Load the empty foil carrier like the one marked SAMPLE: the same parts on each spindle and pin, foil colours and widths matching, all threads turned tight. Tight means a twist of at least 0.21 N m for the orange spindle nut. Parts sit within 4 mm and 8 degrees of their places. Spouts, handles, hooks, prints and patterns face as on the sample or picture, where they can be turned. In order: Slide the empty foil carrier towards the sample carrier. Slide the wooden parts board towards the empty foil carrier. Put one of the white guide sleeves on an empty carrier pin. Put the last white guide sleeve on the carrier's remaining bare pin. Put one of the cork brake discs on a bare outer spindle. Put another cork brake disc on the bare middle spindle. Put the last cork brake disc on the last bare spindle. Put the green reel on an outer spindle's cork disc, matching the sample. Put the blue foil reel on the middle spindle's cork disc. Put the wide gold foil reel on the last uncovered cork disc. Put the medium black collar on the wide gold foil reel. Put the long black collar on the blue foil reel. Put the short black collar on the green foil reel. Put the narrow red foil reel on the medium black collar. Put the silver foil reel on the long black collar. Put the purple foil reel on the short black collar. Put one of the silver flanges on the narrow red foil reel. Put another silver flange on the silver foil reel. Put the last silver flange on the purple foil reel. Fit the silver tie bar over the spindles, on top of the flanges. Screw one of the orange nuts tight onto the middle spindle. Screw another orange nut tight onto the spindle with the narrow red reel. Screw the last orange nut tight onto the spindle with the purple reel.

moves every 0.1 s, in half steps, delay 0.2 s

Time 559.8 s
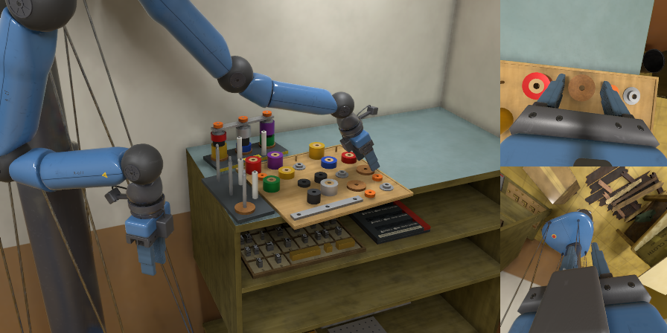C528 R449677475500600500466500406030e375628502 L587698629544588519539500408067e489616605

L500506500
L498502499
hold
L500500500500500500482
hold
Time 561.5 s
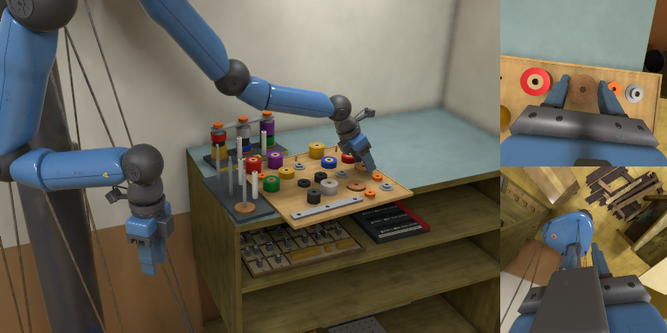C528 R450677475500600500466500406030e375628502 L583695628545588518539500408055e481622603

L420446473500494500500
L415446469499494502500
L415446469499492502500
L413448469500492500500
L411450468500492500500
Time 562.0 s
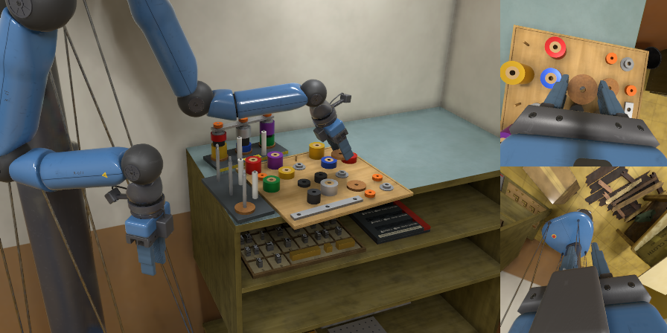C528 R449677475500600500466500406030e375628502 L561681620543588521544499410055e457633598

L409452469499492502500
L407456469499492502500
L404462466501492503500
L404470466502492501500
L402480465500492500500
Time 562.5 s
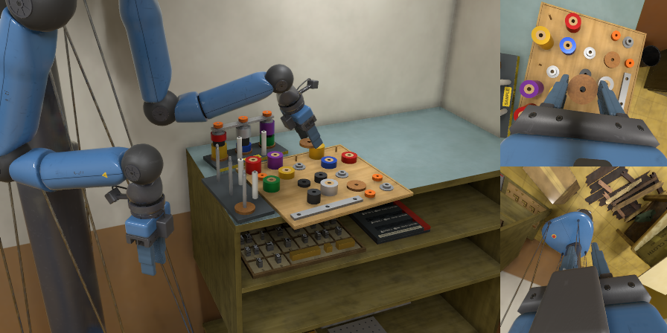C528 R449677475500600500466500406030e375628502 L536668611542588524550500414055e434636595

L400492465499492502500
L400500465499492502500
L398504464500492500500
L398504464500492500500
L402506465499494502500
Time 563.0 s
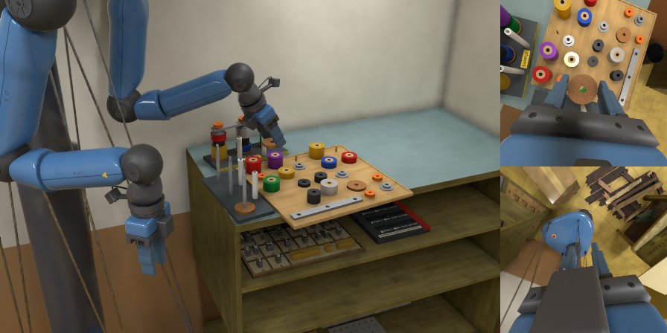C528 R449677475500600500466500406030e375628502 L509665601540588527557500418055e409633599

L413506469499496502500
L430506476500496500500
L449506482
L468504488497498501500
L483502493
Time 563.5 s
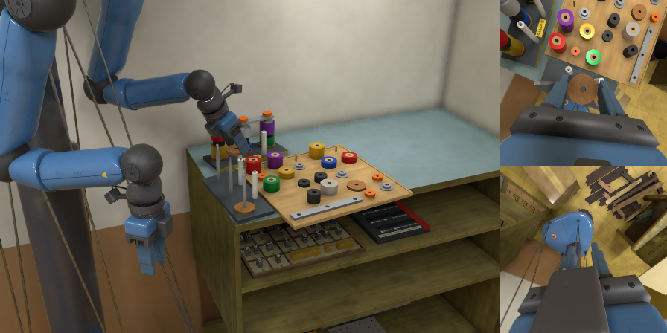C528 R449677475500600500466500406030e375628502 L487667594539587529560500420055e395626615

hold
hold
hold
hold
L500500500
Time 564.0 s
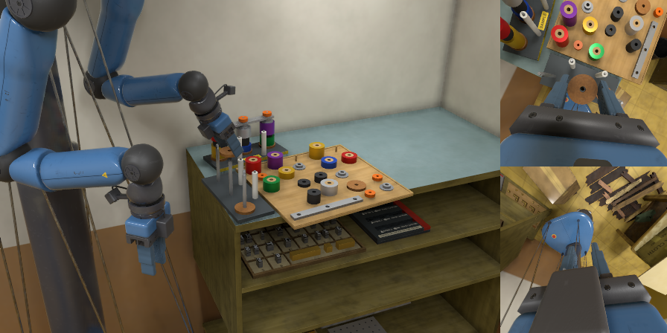C528 R449677475500600500466500406030e375628502 L485667593538588528561500420055e395625617

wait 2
L501508498
L501518498
L500526500
L500532500
L500546500
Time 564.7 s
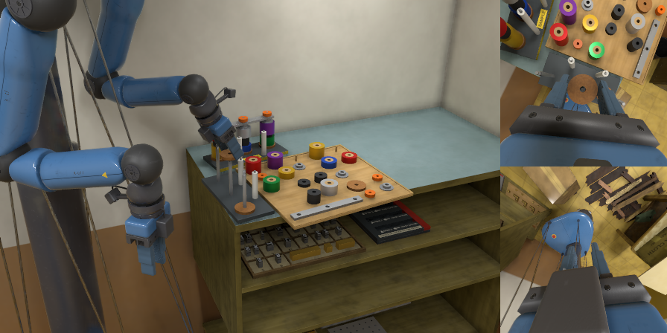C528 R449677475500600500466500406030e375628502 L485670593538588529561500420055e395625617

L500562500
L500576500
L500580500
L500576500500500500500
L500564500
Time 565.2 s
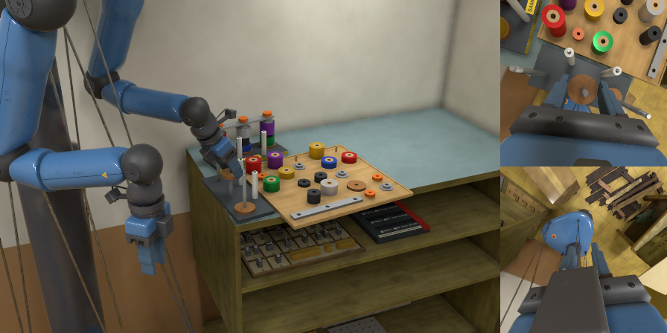C528 R449677475500600500466500406030e375628502 L485688593538588529561500421055e395625617

L498544499500500500504
L498526499500500500513
L500512500
hold
hold
